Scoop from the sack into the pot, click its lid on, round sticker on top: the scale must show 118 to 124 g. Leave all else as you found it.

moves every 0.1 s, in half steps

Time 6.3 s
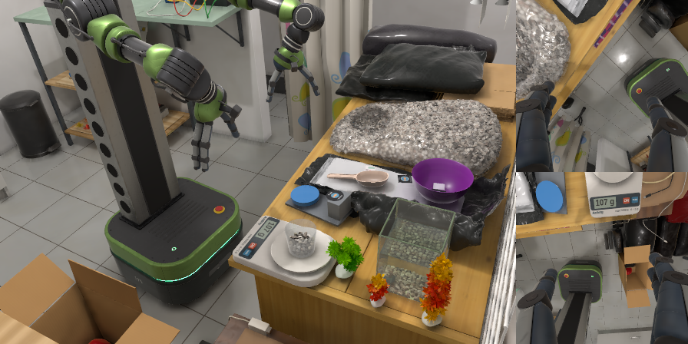C536 R461647478501600499449500414126t500425646i512574647m488574647e392576524 L510664574505600496400504492126t500575645i512426647m488426647e457580624

R499498502 L499498502
E490503
E466509
R498498500 E432519
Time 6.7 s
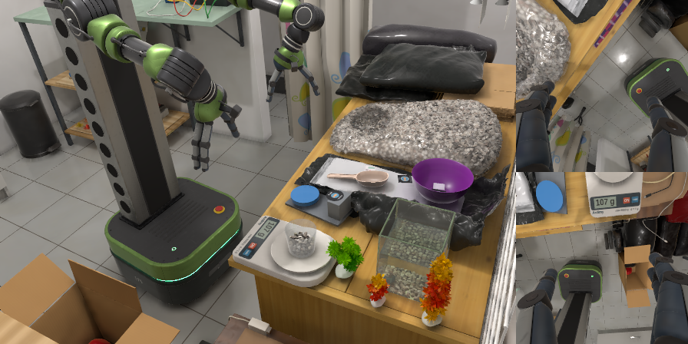C536 R461647478501600499449500414126t500425646i512574647m488574647e392576524 L510664574505600496400504492126t500575645i512426647m488426647e457580624

E399528
E377534
E369536
E379534
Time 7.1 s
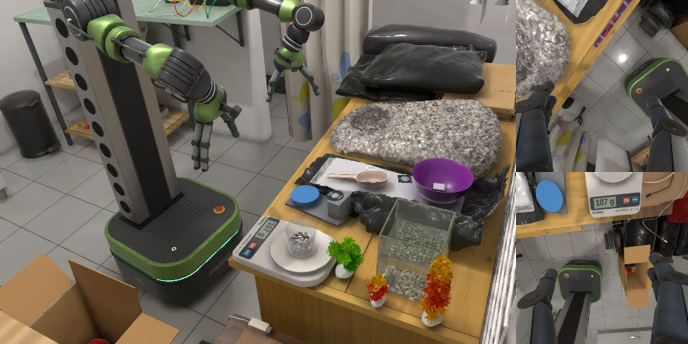C536 R461647478501600499449500414126t500425646i512574647m488574647e392576524 L510664574505600496400504492126t500575645i512426647m488426647e457580624

E405527
E441517
hold
hold
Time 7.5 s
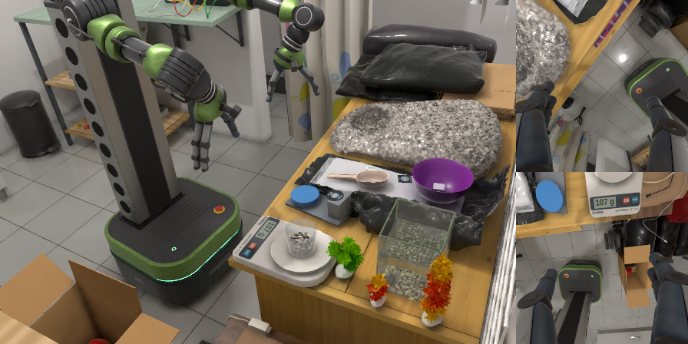C536 R461647478501600499449500414126t500425646i512574647m488574647e392576524 L510664574505600496400504492126t500575645i512426647m488426647e457580624

hold
hold
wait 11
R498496504496494498500t500504500i500496500m500496500 L491488500498496499500t500496500i500504500m500504500
R495494504490488497500t500512500i500488500m500488500 L479476500494492499500t500488500i500512500m500512500
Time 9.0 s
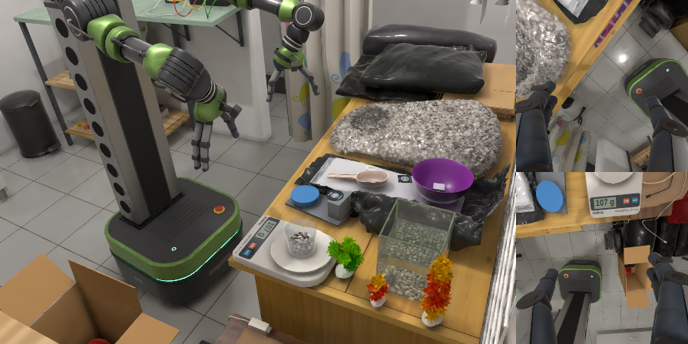C536 R461647478502600499450500413125t500428646i512571647m488571647e392576524 L510663574505600496401504491126t500572646i512429647m488429647e457580624

R494490508481476492500i500489500m500489500 L459450501490486497500t500488500i500512500m500512500
R490488511473464490500t500511499i500490499m500490499 L443428501486478497500t500489500i500511500m500511500
R488484514465452489500t500511499i500490499m500490499 L425406501482472495500t500489500i500511500m500511500
R488482514460444486500t500511500i500489500m500489500 L414394500480468496500t500489500i500511500m500511500
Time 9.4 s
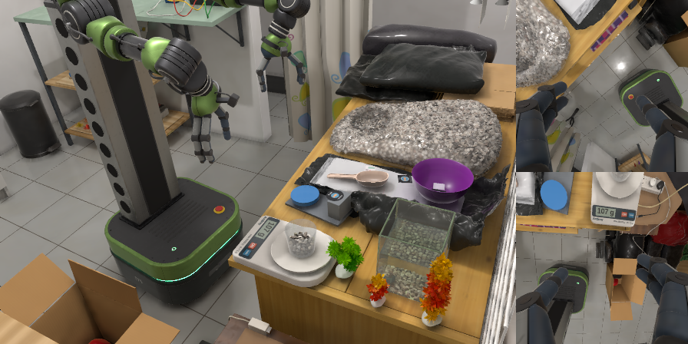C536 R460645479509598484469488406095t500444645i512556646m488556646e388579530 L501652573508599489403506478095t500557646i512445647m488445647e445585632

R488480514459438487500t500512500i500488500m500488500 L410388500478466495500t500489500i500511500m500511500
R487482511459436487500t500513497i500487497m500487497 L408386499477464497500t500489500i500511500m500511500
R487482511460434490500t500512492i500488492m500488492 L408384499475464496500t500489500i500511500m500511500
R487482511461434493500t500513485i500487485m500487485 L408386499475464496500t500489500i500511500m500511500
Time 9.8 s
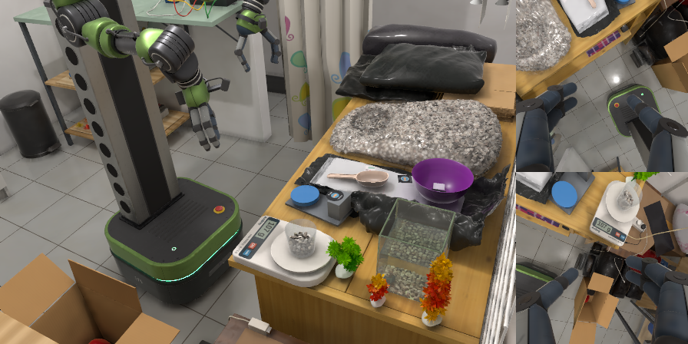C536 R459642481525591468503466406062t500460640i512539641m488539641e381583538 L486633573514597478409504458068t500543646i512458647m488458647e428588644

R487480511463434494500t500512487i500488487m500488487 L412390499478466495500t500489500i500512500m500512500
R487480511463434497500t500511492i500489492m500489492 L419400500480470496500t500488500i500512500m500512500
R487482511464432499500t500511498i500490498m500490498 L438422501483476498500t500496499i500503499m500503499
R488482510466432500500t500504498i500497499m500497499 L457446500488484498500t500488497i500509498m500509498
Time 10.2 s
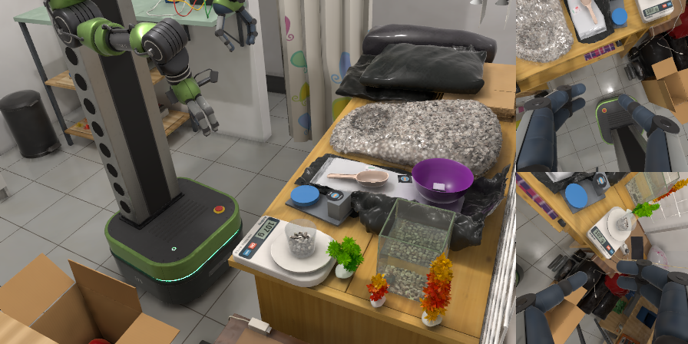C536 R457639482541583462535448422034t500474630i512525631m488525631e375586544 L474618572521593471417501444046t500532645i512469646m488469646e416588654

R488480510467432503500t500503500i500498500m500498500 L476470499t500497499i500502499m500502499
R486480509468432506500t500504498i500497499m500497499 Lt500491498i500507499m500507499
R486480509469430508500t500509496i500493498m500493498 Lt500502501i500500501m500500501
R486480509469430511500t500501500i500499500m500499500 Lt500497500i500502500m500502500
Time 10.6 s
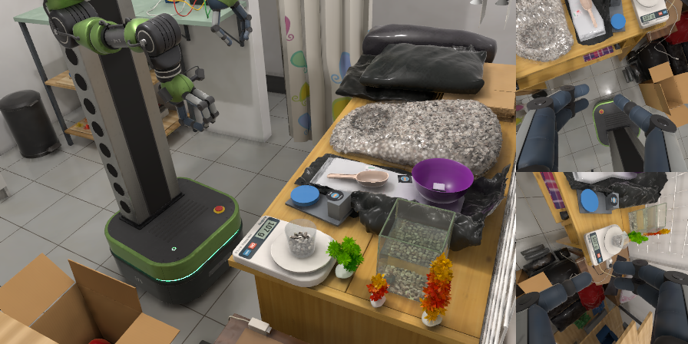C536 R455636483553578466562438453024t500480627i512521629m488521629e371587548 L472615572522593470419500442036t500526644i512473646m488473646e414587657

R488480510471430512500t500503499i500497499m500497499 Lt500504502i500498501m500498501
R488480510472432515500t500497502i500501501m500501501 Lt500503501
R489478508475432518500t500498502
R489478508473432522500
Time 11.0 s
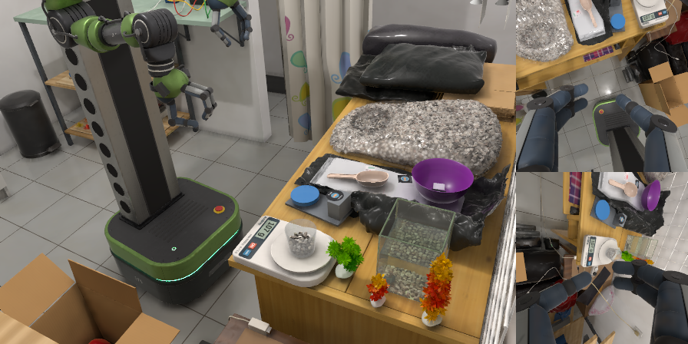C536 R454633485557578476579439491026t500478629i512521630m488521630e369587550 L472615572522593470419500442039t500529645i512472647m488472647e414587657

R489478508474432524500
R491478509474432527500 L499498502
R491476509478434529500
R490476511479434532500
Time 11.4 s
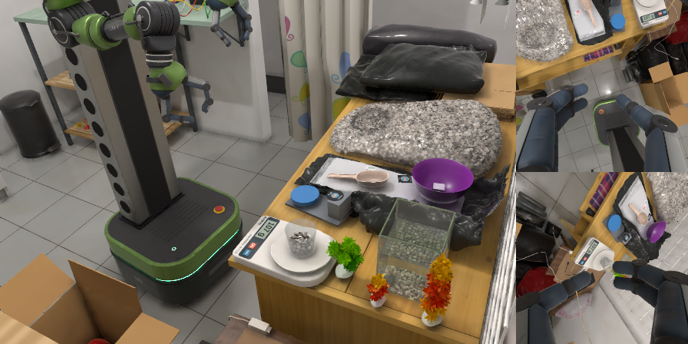C536 R452629486552584486583453531027t500477630i512522630m488521630e369587550 L472615572522593470419500442040t500529645i512472647m488472647e414587657

R491476509480436534500
R491476509478436538500
R493476510479438541500
R492476511479440543500
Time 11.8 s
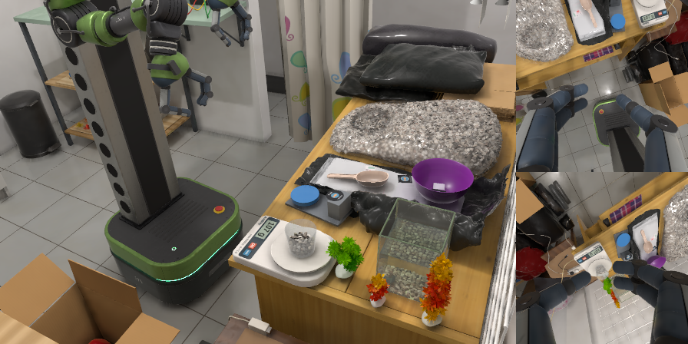C536 R451626488537593492573476564027t500477630i512522630m488522630e372587550 L472615572522593470419500442040t500529645i512472647m488472647e414587657

R492478511482446543500
R493478510486452540500
R494484508489464533500
R495488504492474523500
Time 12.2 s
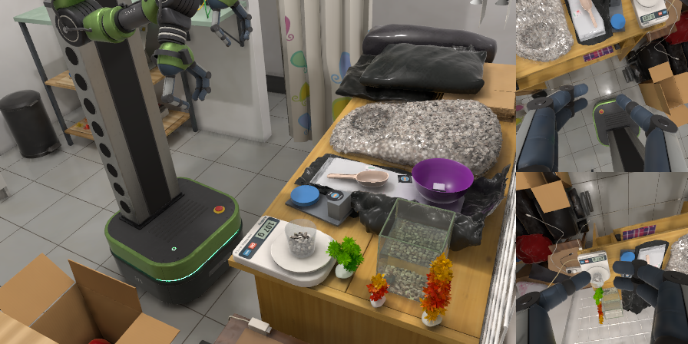C536 R449623489518598492557497582027t500477630i512522630m488522630e375586549 L472615572522593470419500442040t500529645i512472647m488472647e414587657

R496494503
R499496502497494505500
hold
R499498502
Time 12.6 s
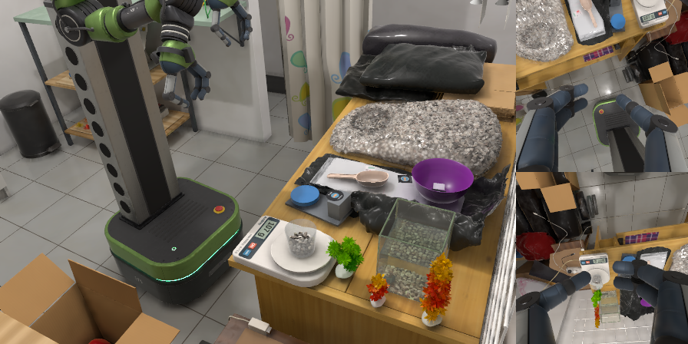C536 R449622489514599491553500585027t500477630i512522630m488522630e376586549 L472615572522593470419500442040t500529645i512472647m488472647e414587657

hold
hold
hold
hold
R496498503 L496498503
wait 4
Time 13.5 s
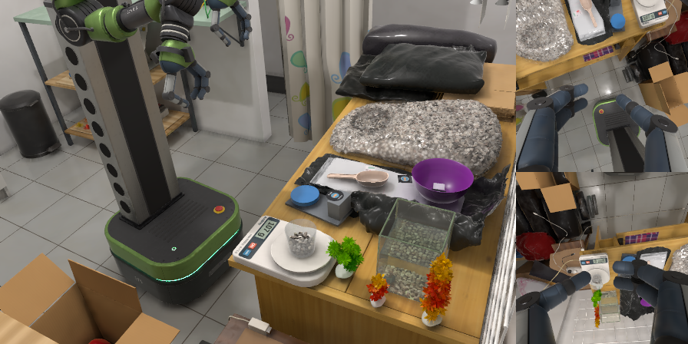C536 R449622489515599491553500585027t500477630i512522630m488522630e376586549 L472615572522593470419500442040t500529645i512472647m488472647e414587657

B502502501
B508506503
B517513505
B526521508
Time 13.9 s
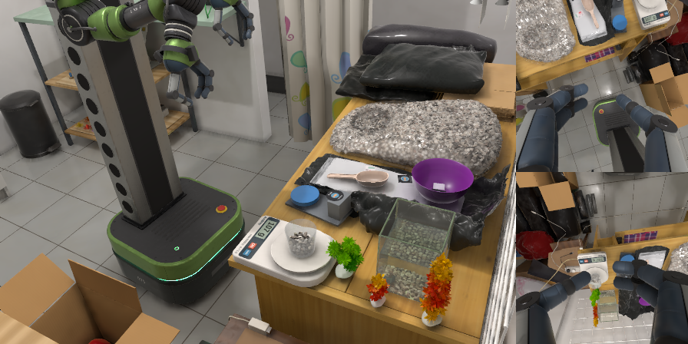C536 R453622490515598491553500585027t500477630i512522630m488522630e381586549 L475615573523593470419501441040t500529645i512472647m488472647e418587657

B534528511
B541534514
B547538516
B550541517
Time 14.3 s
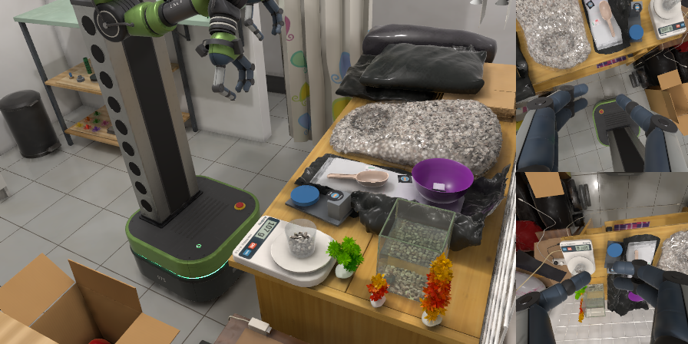C536 R480622494515598492549500587027t500477630i512522630m488522630e405586550 L499615578523593471422500438040t500529645i512472647m488472647e437587660

B552542517
B552543517
B551542517
B548539517
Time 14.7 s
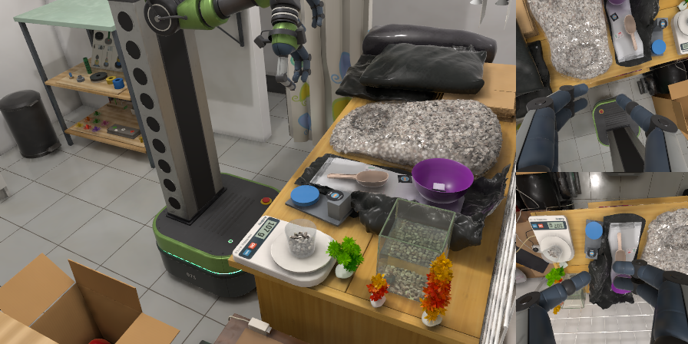C536 R515622501515599492545500589027t500477630i512522630m488522630e436586553 L529615585525593472425500434040t500529645i512472647m488472647e463587664

B544535515
B538531513
B531525510
B522518508
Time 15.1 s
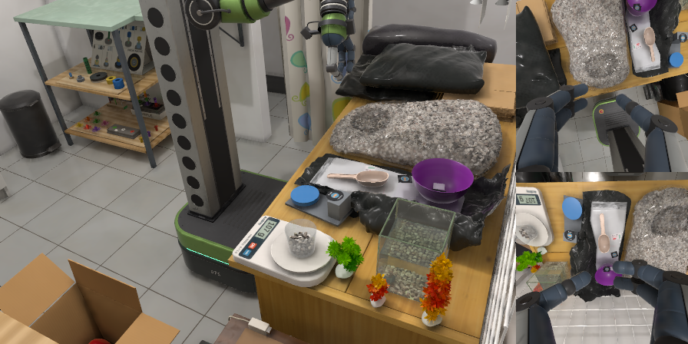C536 R541622507515599493541500591027t500477630i512522630m488522630e459586556 L552615593526593473427500431040t500529645i512472647m488472647e482587669

B513511505
hold
hold
hold
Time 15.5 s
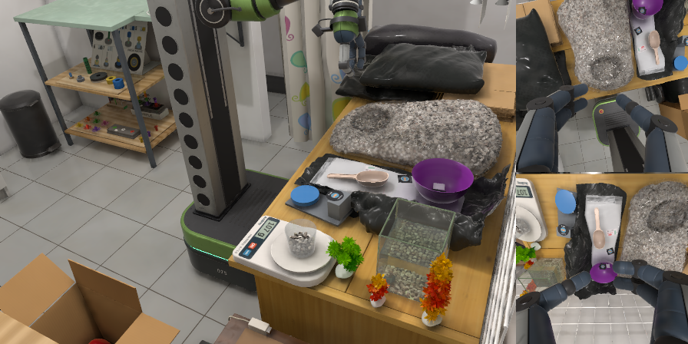C536 R545622509516599493541500591027t500477630i512522630m488522630e464586557 L556615594526593473428500431040t500529645i512472647m488472647e486587670

hold
R504500501
hold
hold
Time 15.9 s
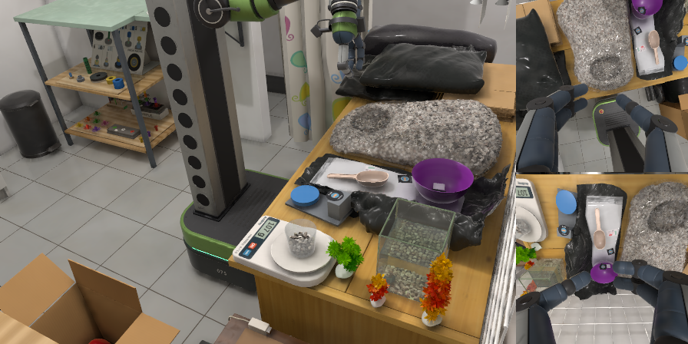C536 R545622509516599493541500591027t500477630i512522630m488522630e464586557 L556615594526593473428500431040t500529645i512472647m488472647e486587669

hold
hold
hold
hold
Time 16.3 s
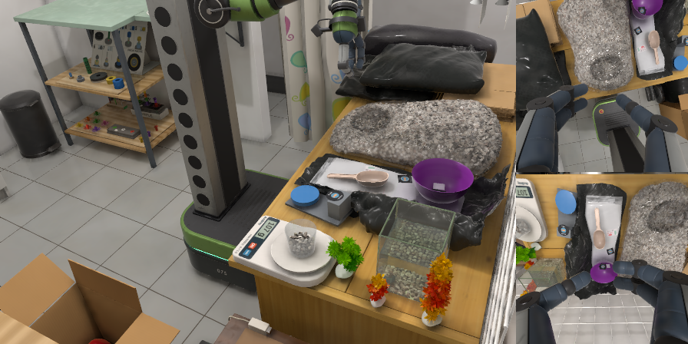C536 R545622509516598493541500591027t500477630i512522630m488522630e464586557 L556615594526593473428500431040t500529645i512472647m488472647e486587670

hold
hold
R499500502 L499500502
R497504500e500506500 L497506500e500506500
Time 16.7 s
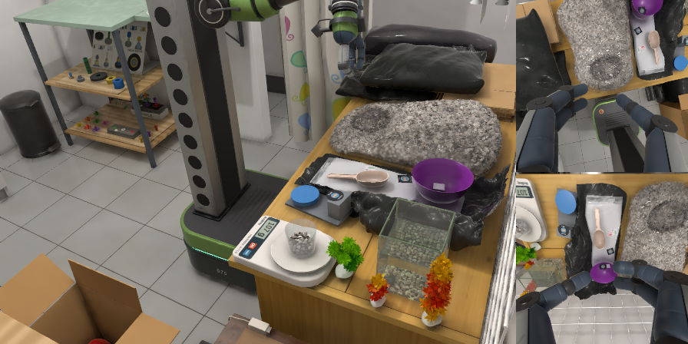C536 R545622509516599493541500591027t500477630i512522630m488522630e464586557 L556615594526593473428500431040t500529645i512472647m488472647e486587670

R496514502e500516500 L497514500e500516500
R497526500e501528498 L497526500e501530498
R499538502e503540500 L499538502e501542498
R500550500e501550498 L499550502e500550500
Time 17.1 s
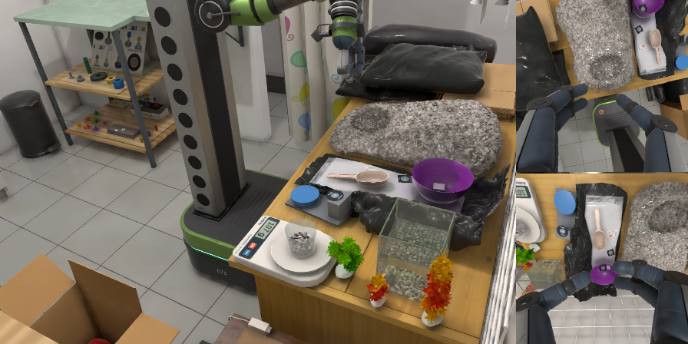C536 R545626509516599493541500591027t500477630i512522630m488522630e464590557 L556619594526593473428500431040t500529645i512472647m488472647e486591670

R499560502e500554500 L499560502e499554502
R499564502e499556502 L499564502e499554502
R497564500e499554502 L497564500e499554502
R497556500e500554500 L497556500e500554500
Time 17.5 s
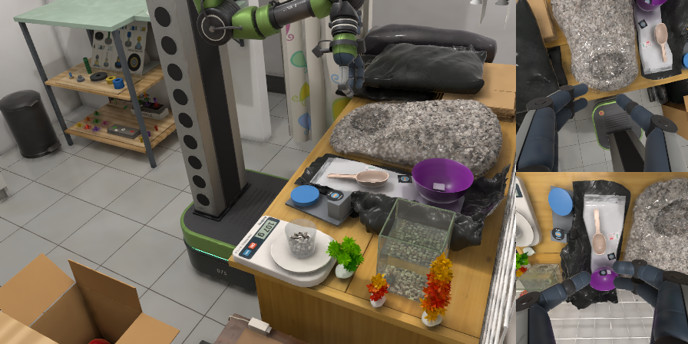C536 R545636509516599493541500591027t500477630i512522630m488522630e464599557 L556629594526593473428500431040t500529645i512472647m488472647e486600670

R497552500e500554500 L497554500e500554500
R499552502e500554500 L499552502e500554500
R499552502e501554498 L499552502e501554498
R499554502e501554498 L499554502e500554500
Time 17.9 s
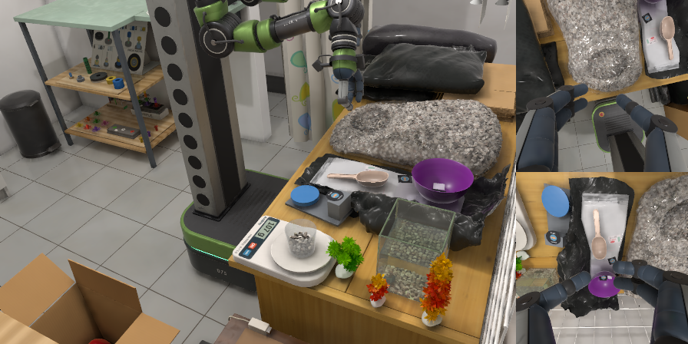C536 R545645509516599493541500591027t500477630i512522630m488522630e464608557 L556638594526593473428500431040t500529645i512472647m488472647e486608670

R499552502e501554498 L497552500e501554498
R499552502e501554498 L497554500e500554500
R497552500e501554498 L497552500e501554498
R497552500e501554498 L499552502e501554498
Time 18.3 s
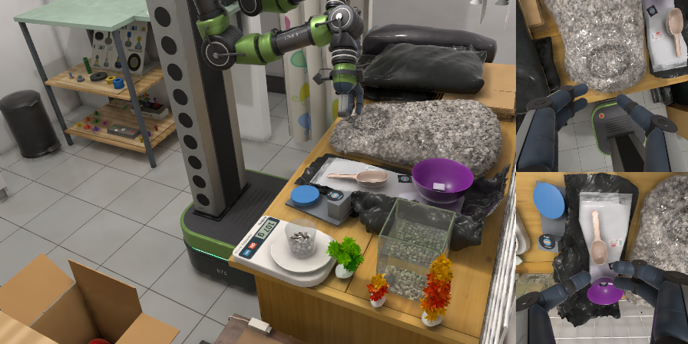C536 R545654509516599493541500591027t500477630i512522630m488522630e464617557 L556647594526593473428500431040t500529645i512472647m488472647e486617670

R497550500e501554498 L499550502e501554498
R499552502e501554498 L499552502e501554498
R499552502e501554498 L499552502e501554498
R500552500e501554498 L499554502e501554498
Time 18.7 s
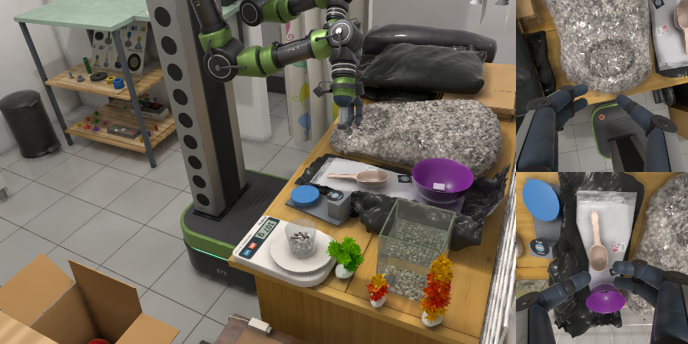C536 R545663509516599493541500591027t500477630i512522630m488522630e464626557 L556656594526593473428500431040t500529645i512472647m488472647e486626670

R500554500e501554498 L497554500e500554500
R498552499e501554498 L497552500e501554498
R497552500e500554500 L497552500e501554498
R497552500e500554500 L499552502e501554498
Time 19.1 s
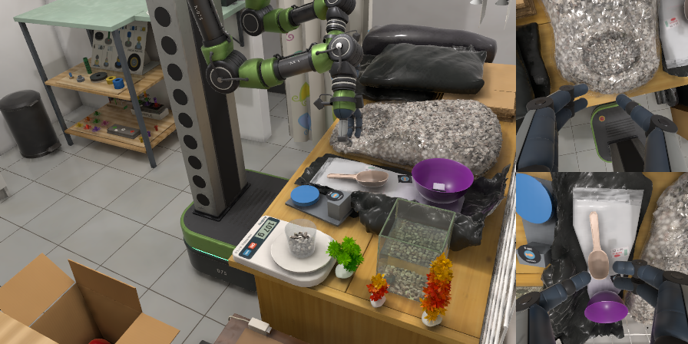C536 R545672509516599493541500591027t500477630i512522630m488522630e464635557 L556665594526593473428500431040t500529645i512472647m488472647e486635670

R499552502e500554500 L500552500e501554498
R499548502e503554500 L500548500e501554498
R499540502e504554498 L500540500e504554498
R499530502e504542498 L497530500e504544498
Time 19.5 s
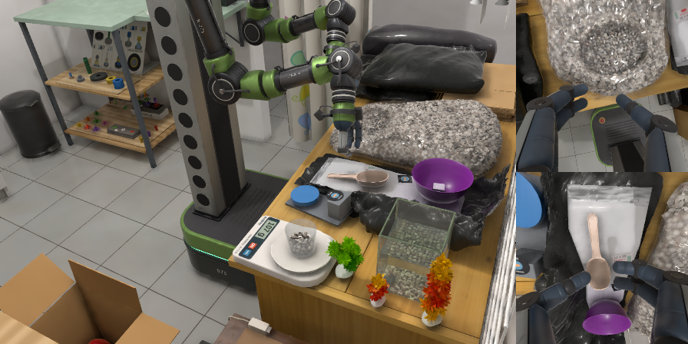C536 R545680509516599493541500591027t500477630i512522630m488522630e464643557 L556673594526593473428500431040t500529645i512472647m488472647e486644670

Re503526500 L497518500e503528500
hold
hold
hold
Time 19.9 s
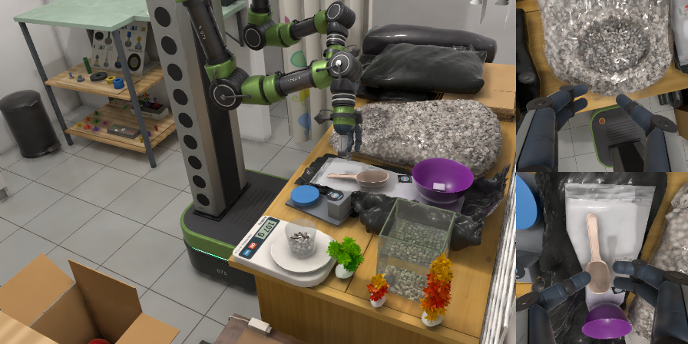C536 R545682509516598493541500591027t500477630i512522630m488522630e464647557 L556675594526593473428500431040t500529645i512472647m488472647e486648670

R497510498 L501512496
R496522495 L504524491
R491542491500502500500 L506546482
R491558489 L509560474
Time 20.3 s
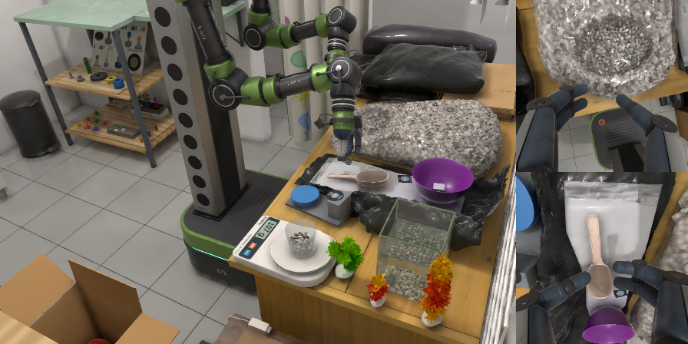C536 R545686508516599493541500591027t500477630i512522630m488522630e464647557 L557680592526593473428500431040t500529645i512472647m488472647e487648669

R490572490 L510564473
R491574491500502500500 L509558477
R494562495 L507544483
R497546498 L504530491
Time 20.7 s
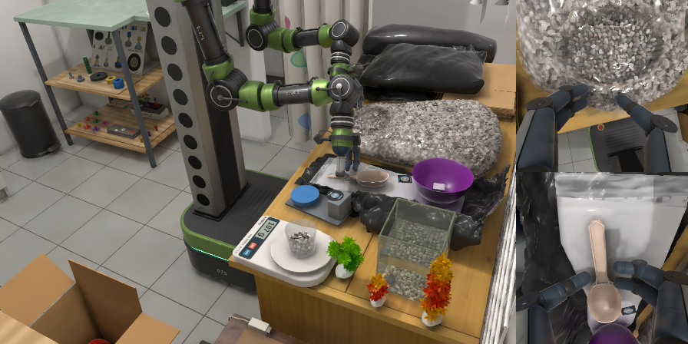C536 R544698506515599493542500591027t500477630i512522630m488522630e462647557 L558688588526593473428500431040t500529645i512472646m488472647e489648669

R497530500 L502518497
R500520500
R500512500
hold
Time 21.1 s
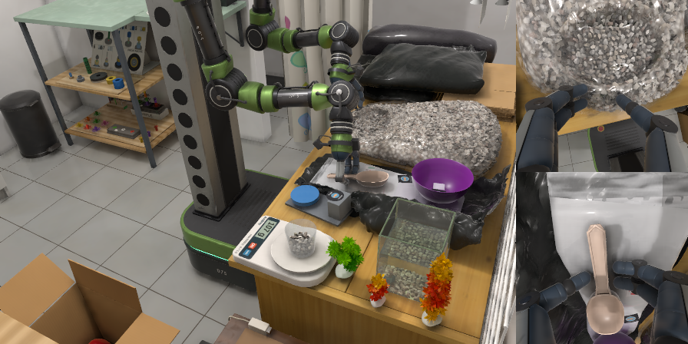C536 R543701506515599493542500591027t500477630i512522630m488522630e462647558 L558689588527592473428500431039t500529645i512472646m488472646e489648668

Lt500501501i500501501
hold
Rt500499500
hold
Lt500501501
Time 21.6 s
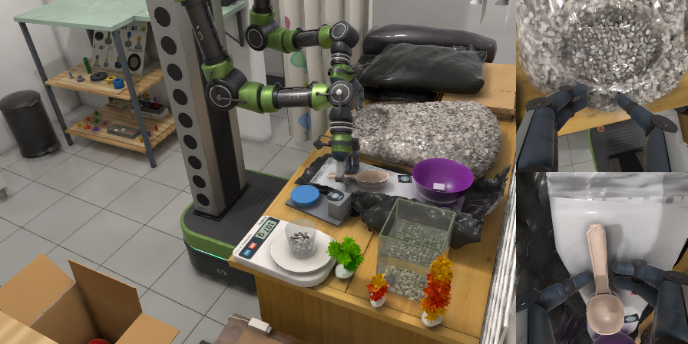C536 R543701506515599493542500591027t500477629i512521630m488522630e462647558 L559689588527592472428500431040t500529645i512472646m488472646e489648668

Ri500501501 Li500501502
R501502498
hold
Lt500501500
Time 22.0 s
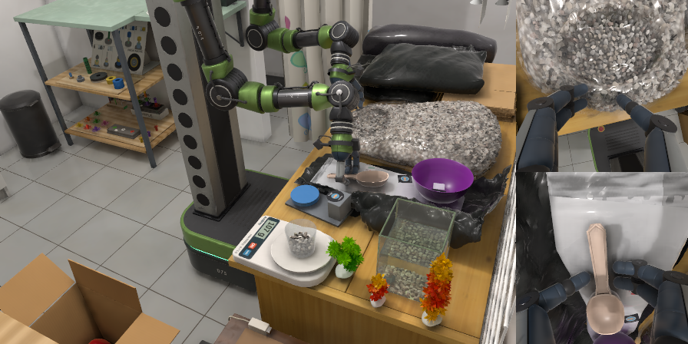C536 R544701506515599493542500591028t500477629i512522630m488522630e462647557 L559689588527592473428501431040t500529646i512472647m488472647e489648668

hold
hold
hold
Ri500502501 Li500500501
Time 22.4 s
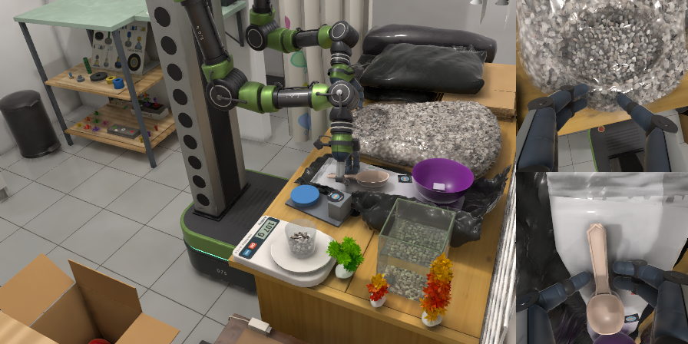C536 R544701506515599493542500591028t500477629i512522630m488522630e462647557 L559689588527592473428501431040t500529646i512472647m488472647e489648668

hold
hold
hold
hold
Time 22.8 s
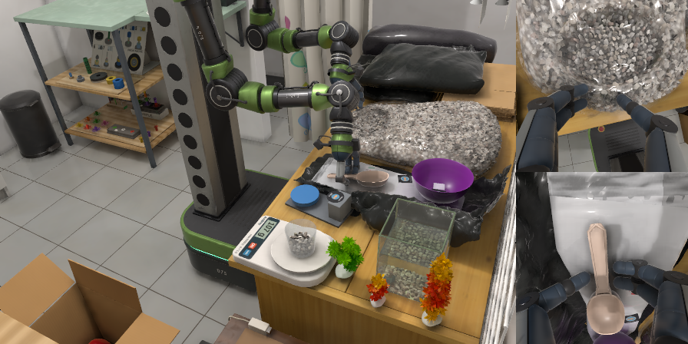C536 R544701506515599493542500591028t500477629i512522630m488522630e462647557 L559689588527592473428501431040t500529645i512472647m488472647e489648668

hold
hold
Ri500502502
Rt500500501
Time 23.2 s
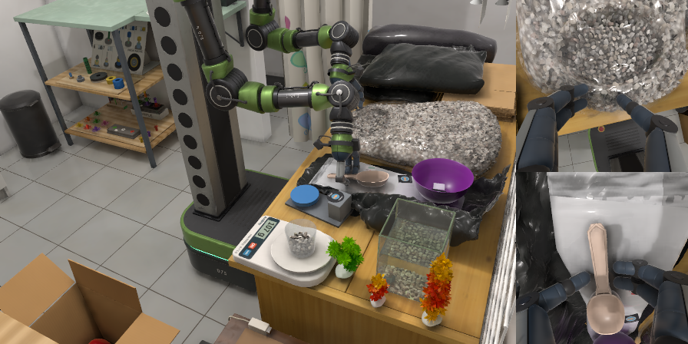C536 R544701506515599493542500591028t500477629i512522630m488522630e462647557 L559689588527592473428501431040t500529645i512472647m488472647e489648668

hold
Li500499500
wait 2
L500512500i500500501
Ri500501501
hold
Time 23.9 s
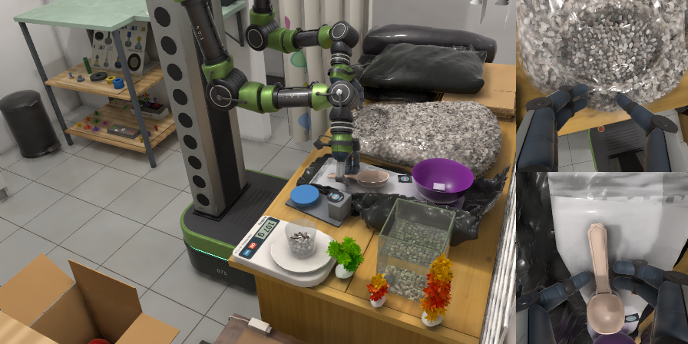C536 R544701506515599493542500591028t500477630i512522631m488522630e462647557 L559689588527592473428501431040t500529645i512472646m488472646e489648668

hold
Rt500499499
hold
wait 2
Rt500501500
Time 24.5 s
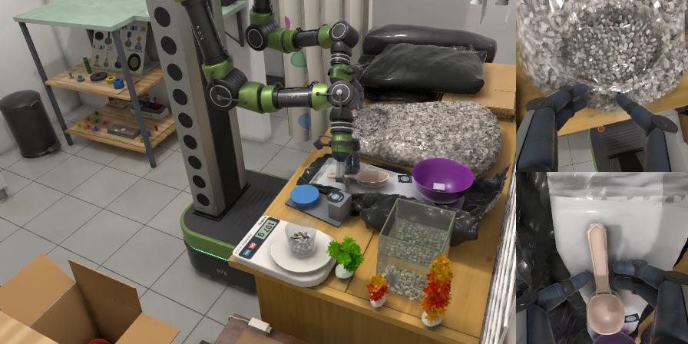C536 R544701506515599493542500591028t500476629i512522630m488522630e462647557 L559689588527592473428501431040t500529645i512472646m488472647e489648668

hold
hold
Li500501502
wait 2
Lt500500501
Li500500501
hold
